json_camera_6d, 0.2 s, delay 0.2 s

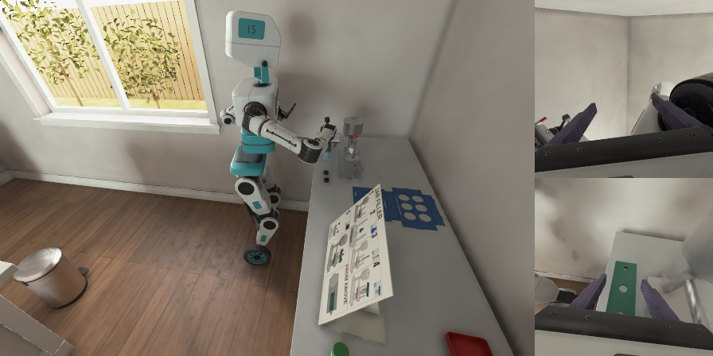R 362 -204 1475, 19 14 97, 97 9 -21, 80. L 107 -482 1461, 34 -33 -88, -79 -61 -8, 128. Base. Camera 823, -6 -80 -60
{"right": {"position": [0.362, -0.204, 1.475], "rotation": [0.113, -0.986, 0.123, 0.975, 0.086, -0.206], "gripper": 0.080}, "left": {"position": [0.107, -0.482, 1.461], "rotation": [0.509, -0.722, 0.469, -0.791, -0.608, -0.077], "gripper": 0.128}, "base": [0.000, 0.000, 0.000]}

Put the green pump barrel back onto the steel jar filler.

{"right": {"position": [0.364, -0.192, 1.483], "rotation": [0.112, -0.986, 0.123, 0.974, 0.085, -0.209], "gripper": 0.080}, "left": {"position": [0.107, -0.482, 1.461], "rotation": [0.509, -0.722, 0.469, -0.791, -0.607, -0.077], "gripper": 0.128}, "base": [0.000, 0.000, 0.000]}
